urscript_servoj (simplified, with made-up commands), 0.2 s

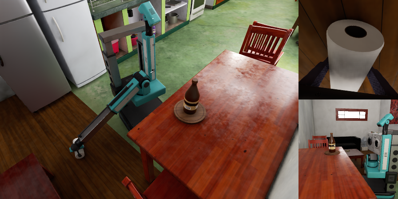R joints 88 62 376 -34 -66 115, -55 -793 44, -50 -2 -86, -11 -99 9, 90. Torso joints 181. Camera 1172 -548 1711, -61 34 -72, 53 85 -5
servoj([1.5325, 1.0758, 0.376, -0.5847, -1.1474, 2.0097])
rq_move(75)
set_torso([0.181])

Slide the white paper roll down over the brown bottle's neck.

servoj([1.5317, 1.0681, 0.380, -0.5871, -1.1415, 2.0154])
rq_move(76)
set_torso([0.203])
